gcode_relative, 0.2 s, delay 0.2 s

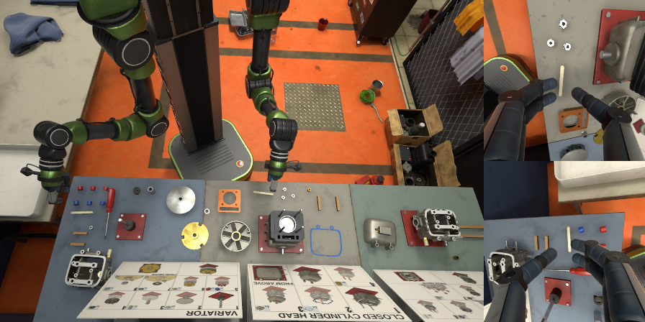R 228 -620 165, 9 -33 -94, -88 42 -23, 20, tips 0 -19 146, 12 17 147, -12 18 147. L 512 50 104, 17 -10 -98, 79 -58 20, 20, tips 0 19 145, 12 -18 147, -12 -18 147. Base. Camera 740 -253 1080, -34 23 -91, 48 88 4

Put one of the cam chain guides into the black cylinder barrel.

T1 G91 G1 X0.0 Y0.0 Z0.0 A0.0 B0.0 C0.0 S20.1
T2 G91 G1 X0.9 Y-1.1 Z-20.9 A0.5 B1.6 C-0.1 S21.7
